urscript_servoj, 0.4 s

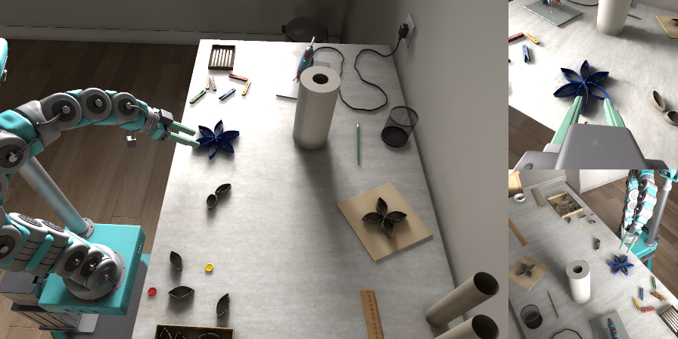R joints -62 -7 -3 30 -30 16 54, 356 298 91, 65 26 -71, 37 -93 0, 38. Torso joints 215. Camera 568 -392 895, -3 59 -81, 100 5 0
servoj([-1.0868, -0.1140, -0.0455, 0.5173, -0.5254, 0.2860, 0.9428])
rq_move(135)
set_torso([0.215])

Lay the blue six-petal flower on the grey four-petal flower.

servoj([-1.1724, -0.1147, -0.0972, 0.5390, -0.4586, 0.2671, 1.0054])
rq_move(133)
